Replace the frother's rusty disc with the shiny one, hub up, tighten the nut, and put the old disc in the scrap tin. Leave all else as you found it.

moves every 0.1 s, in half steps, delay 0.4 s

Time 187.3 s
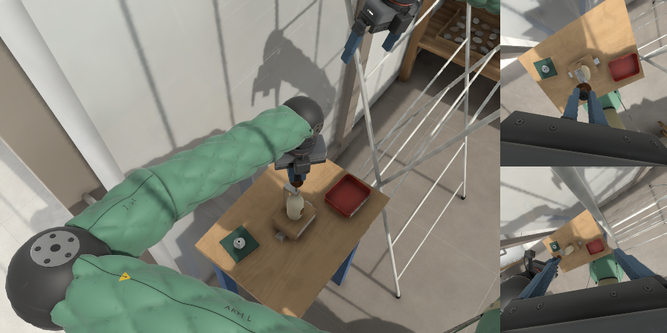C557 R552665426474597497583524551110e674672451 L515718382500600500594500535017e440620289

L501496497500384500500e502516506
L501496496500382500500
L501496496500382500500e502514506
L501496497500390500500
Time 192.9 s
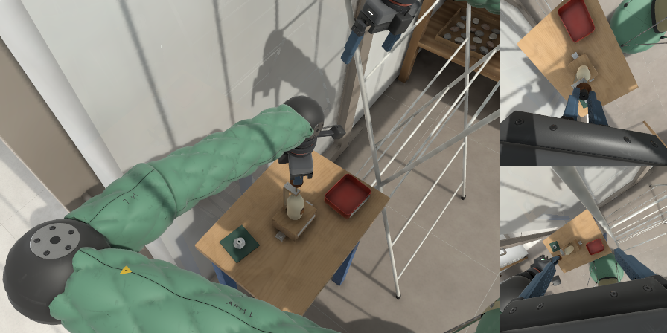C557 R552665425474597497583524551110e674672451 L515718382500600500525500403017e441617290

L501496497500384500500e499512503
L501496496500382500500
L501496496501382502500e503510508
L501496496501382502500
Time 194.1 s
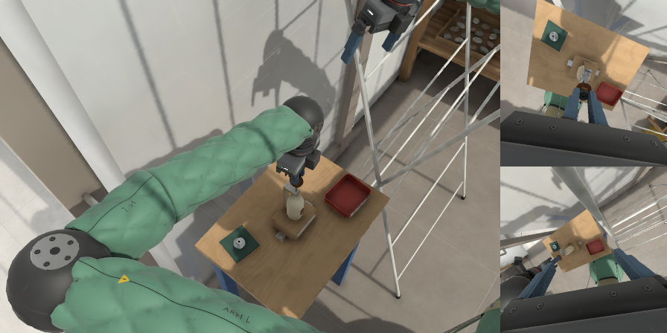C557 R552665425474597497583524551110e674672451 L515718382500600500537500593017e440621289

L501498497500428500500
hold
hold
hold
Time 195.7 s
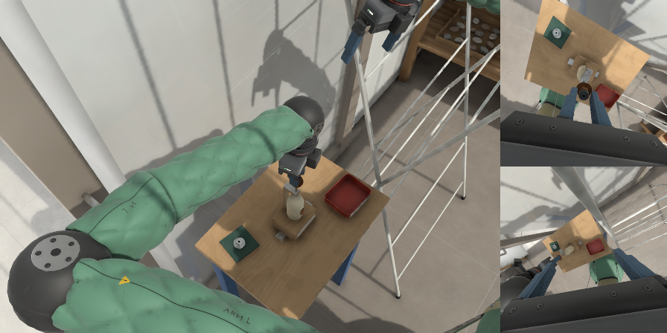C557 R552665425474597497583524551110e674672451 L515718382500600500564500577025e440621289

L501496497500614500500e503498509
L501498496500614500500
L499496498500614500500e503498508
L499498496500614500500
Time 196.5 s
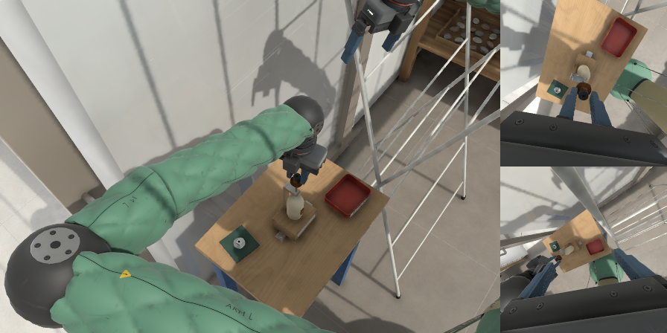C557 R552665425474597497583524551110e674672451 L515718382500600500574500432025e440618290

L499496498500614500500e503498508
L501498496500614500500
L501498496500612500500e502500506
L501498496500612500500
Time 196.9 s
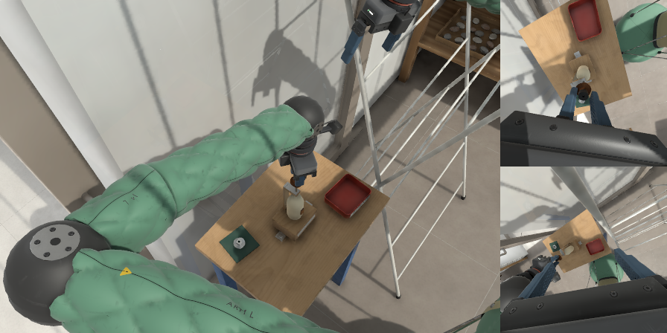C557 R552665425474597497583524551110e674672451 L515718382500600500502500400025e441617290

L499498498500612500500e503500509
L499498498499614498500
L501496497499614498500e503500509
L501498496500614500500
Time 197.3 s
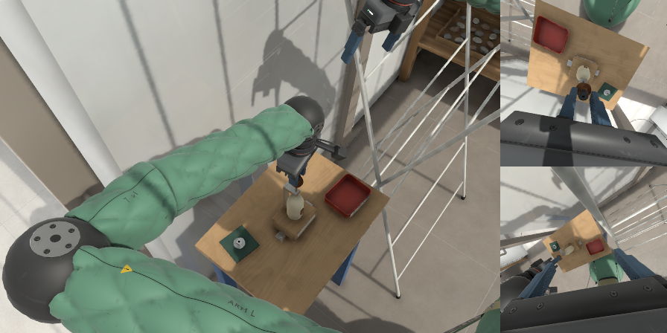C557 R552665425474597497583524551110e674672451 L515718382500600500429500429025e441616291

L499498498502614499500e502500506
L499498498502606499475
L499496498500570500500
L501496496500524500500
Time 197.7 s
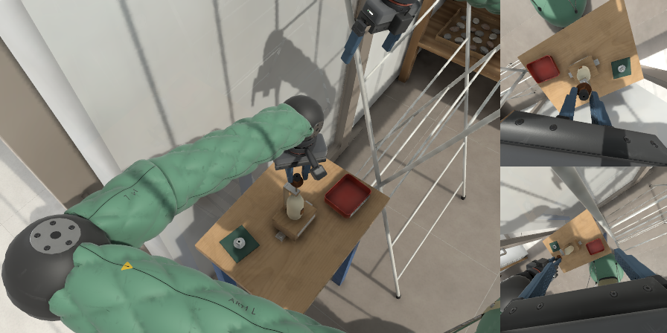C557 R552665425474597497583524551110e674672451 L515718382500600499400500503025e441615291

L501496497500462500500e499506504
L501496497500412500500
L501496497500388500500e499508504
L501496496500382500500
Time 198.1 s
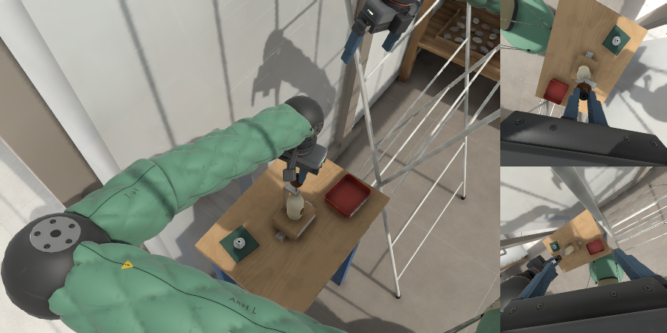C557 R552665426474597497583524551110e674672451 L515718382500600500414500551016e441615291

L501496496501380502500e503508508
L501496496500382500500
L501496497500382500500e503510508
L501496496500386500500
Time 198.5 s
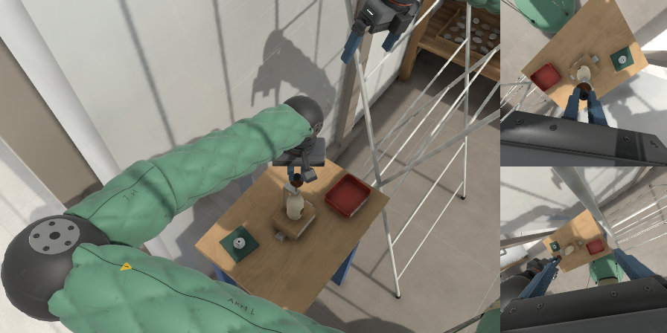C557 R552665425474597497583524551110e674672451 L515718382500600500401500483016e441615291

L501496497500382500500e499510504
L501496497500382500500
L501496497500382500500e503510508
L501496497500382500500
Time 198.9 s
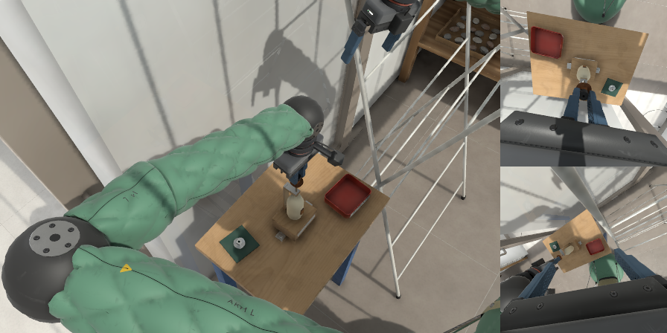C557 R552665425474597497583524551110e674672451 L515718382500600500446500416016e441616290

L501496497500384500500e499512503
L501496497500384500500
L501496497500382500500e499510503
L501496497500380500500
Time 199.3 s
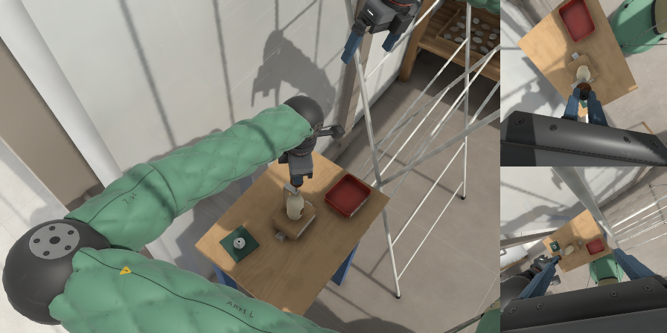C557 R552665425474597497583524551110e674672451 L515718382500600500526500403016e441617290

L501496497501382502500e499510503
L501496497501384502500
L501496497500386500500e503510508
L501496497500384500500
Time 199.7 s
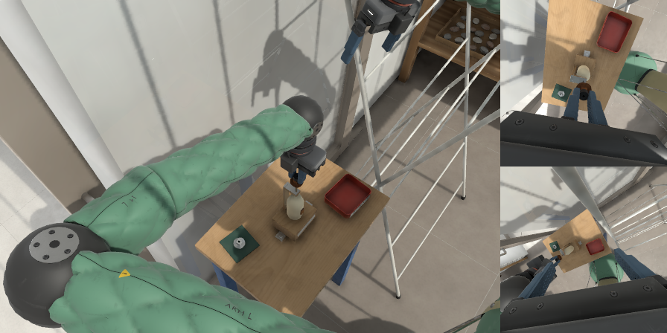C557 R552665425474597497583524551110e674672451 L515718382500600500589500455016e440619290

L501496497500382500500e502512506
L501496497500384500500
L501496497500382500500e499512503
L501496497500382500500
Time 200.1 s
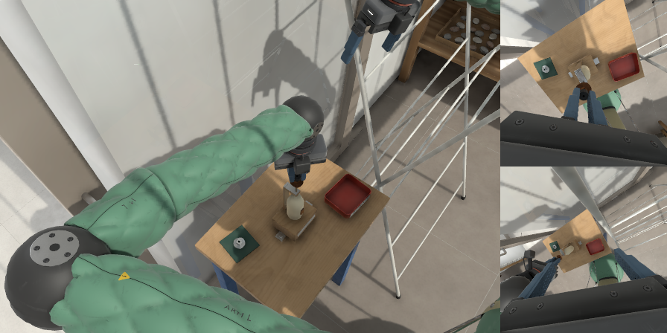C557 R552665425474597497583524551110e674672451 L515718382500600500593500536016e440620289

L501496497500384500500e499510503
L501496497500382500500
L501496497500382500500e502514506
L501496497500390500500
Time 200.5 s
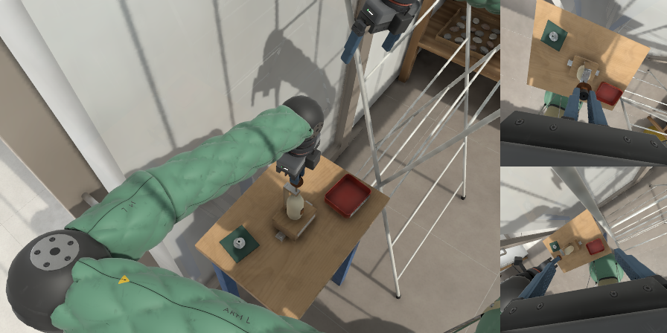C557 R552665426474597497583524551110e674671451 L515718382500600500538500593016e440621289

L501496497500428500500
L501496497500470500500
hold
hold
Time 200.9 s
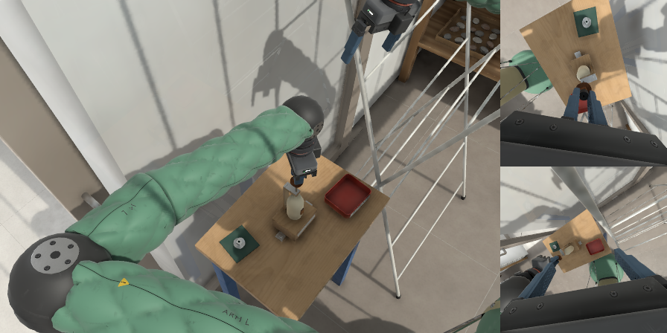C557 R552665425474597497583524551110e674672451 L515718382500600500458500591016e440623288

L501496497500516500510
L501496497500536500509e503502508
L501498496500568500500e503496508
L499498496500596500500
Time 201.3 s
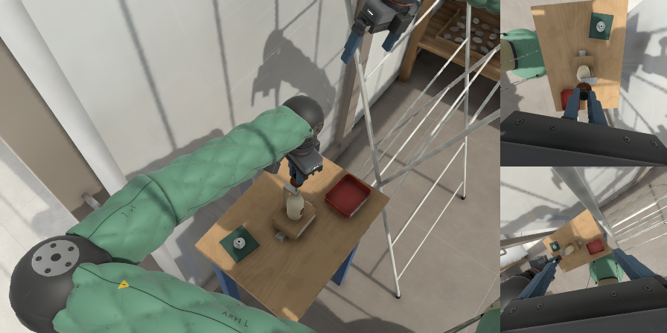C557 R552665425474597497583524551110e674672451 L515718382500600500447500585016e439624288

L499498498500610500500e503498509
L499498498500612500500
L501496497499612498500e503496508
L501498496499612498500
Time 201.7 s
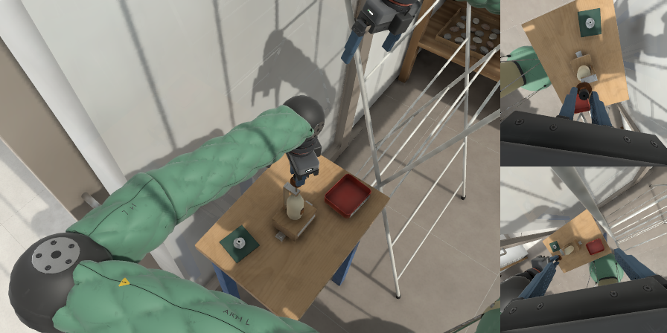C557 R552665426474597497583524551110e674672451 L515718382500600500488500599025e440622289

L499496496500612500500e502498506
L499498496500614500500
L501496497500612500500e503496509
L501498497500612500500
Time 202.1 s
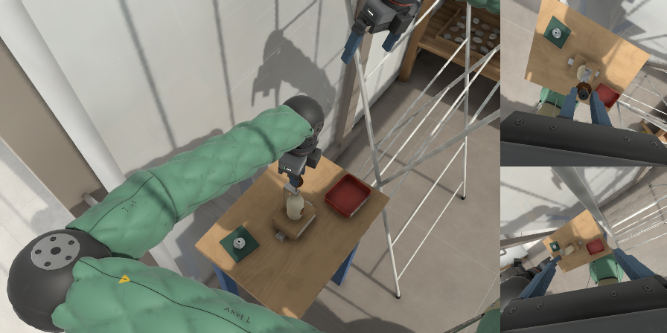C557 R552665425474597497583524551110e674672451 L515718382500600500562500578025e440621289

L499496498500614500500e503496508
L499498496500614500500
L499498496500612500500e503498508
L501498496500614500500
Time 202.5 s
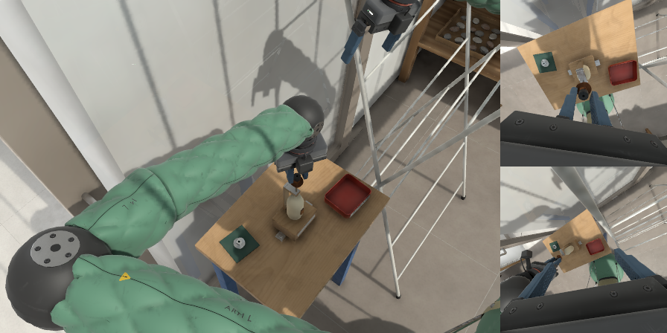C557 R552665425474597497583524551110e674672451 L515718382500600500600500510025e440619290

L501496497500614500500e503500509
L501498497499612498500e503500508
L499498498499614498500
L499498498500614500500e503500508
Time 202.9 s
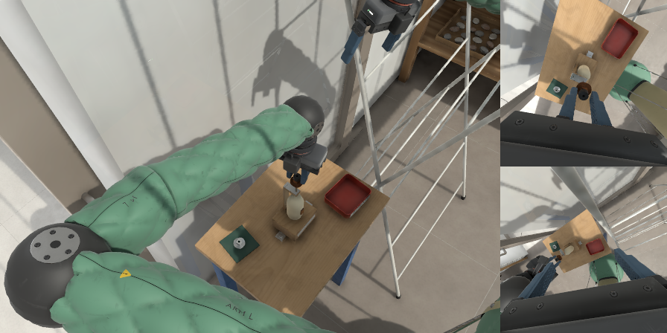C557 R552665425474597497583524551110e674672451 L515718382500600500576500434025e440618290

L499498496502612499500
L501496496502612499500e501500504
L501498496500612500500
L501496497500612500500e504500511
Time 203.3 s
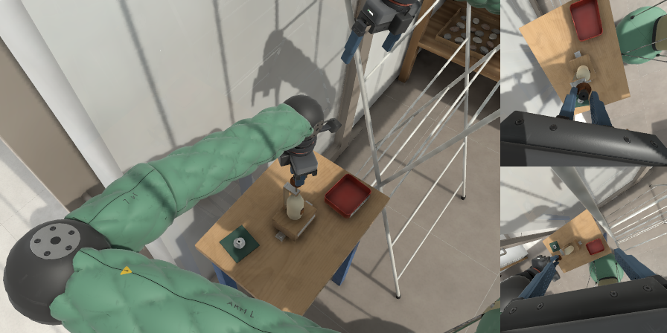C557 R552665425474597497583524551110e674672451 L515718382500600500505500400025e441617290

L499498498500614500500
L499496498500614500500e503500508
L501498496500612500500
L501498497500610500500e503500509
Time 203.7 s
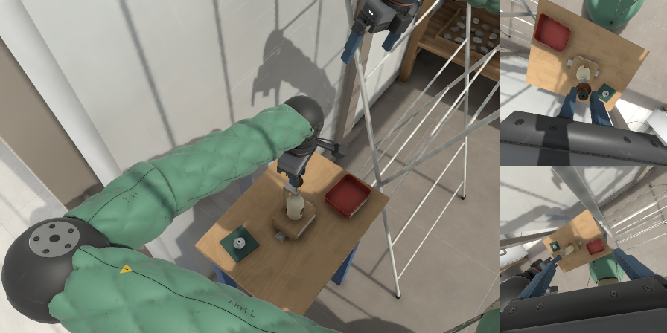C557 R552665425474597497583524551110e674672451 L515718382500600500432500426025e441616291

L499498498502612499500
L499496498502606499475e502500506
L501498496500570500500
L501496497500522500500
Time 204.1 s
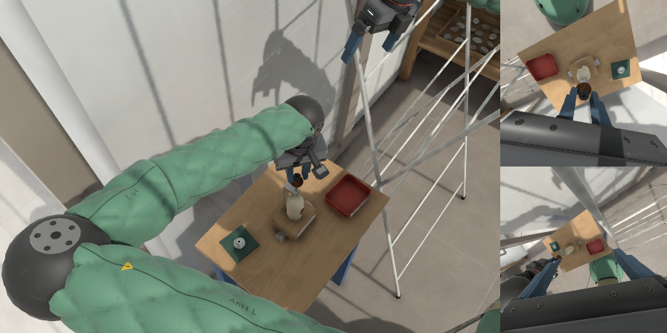C557 R552665425474597497583524551110e674672451 L515718382500600500400500498025e441615291

L501498497500462500500
L501498497500414500500e499512504
L501498497500388500500
L501498497500384500500e499510504
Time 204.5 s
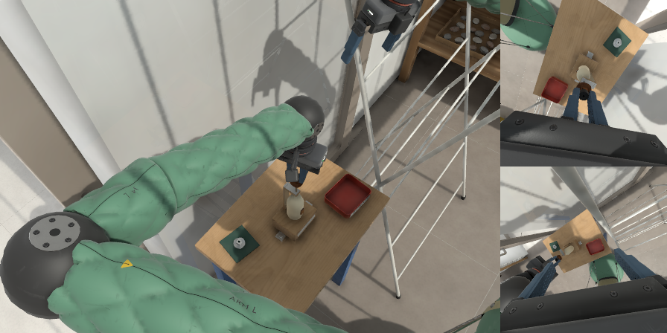C557 R552665425474597497583524551110e674672451 L515718382500600500411500546016e441614291

L501498497500386500500
L501498497500384500500e499510503
L501498497502382499500
L501498497500386500500e499510503
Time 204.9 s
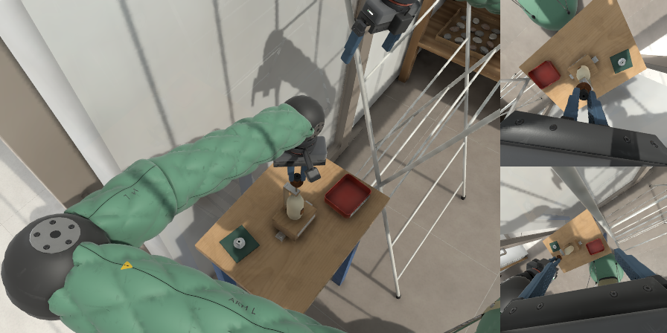C557 R552665425474597497583524551110e674672451 L515718382500600500402500479016e441615291

L501498497500386500500
L501498497500384500500e499510503
L501498497500384500500
L501498497500382500500e499510503
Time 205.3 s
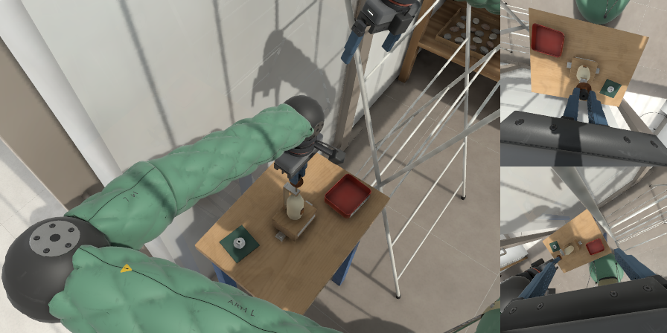C557 R552665425474597497583524551110e674672451 L515718382500600500450500414016e441616291

L501498497500384500500
L501498497500384500500e499512503
L501498497500386500500
L501498497500386500500e499512503
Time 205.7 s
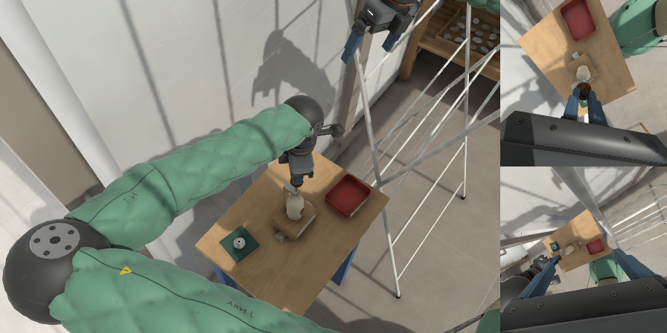C557 R552665425474597497583524551110e674672451 L515718382500600500529500404016e441617290

L501498496500384500500
L501498497500384500500e502512506
L501498497500384500500
L501498496501384502500e499512503
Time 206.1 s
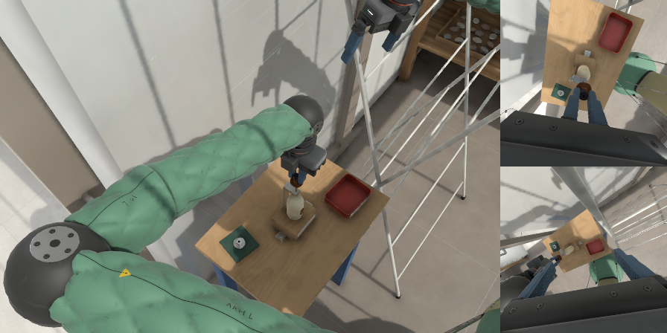C557 R552665425474597497583524551110e674672451 L515718382500600500590500456016e440619290

L501498496500386500500
L501498497500384500500e499512503
L501498497500382500500
L501496497500384500500e502512506
